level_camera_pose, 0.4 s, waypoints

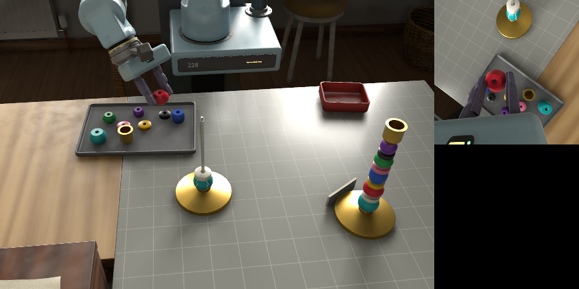R -128 525 718, 46 79 -41, -66 0 -75, 34. Camera 656, 0 67 74, 100 0 0
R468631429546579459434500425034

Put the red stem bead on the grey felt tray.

R464655436549579463440500420000
